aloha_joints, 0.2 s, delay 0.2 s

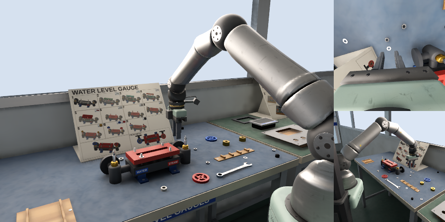R joints 52 49 -6 76 5 54 -83, 400 -513 911, 0 0 -100, -43 90 0, 28. Torso joints 545. Camera 321 472 1262, 12 -96 -24, -99 -12 0
[0.900, 0.862, -0.098, 1.335, 0.090, 0.948, -1.457, 0.26, 0.545]

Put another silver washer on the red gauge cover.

[0.891, 0.898, -0.109, 1.339, 0.106, 0.908, -1.400, 0.26, 0.545]
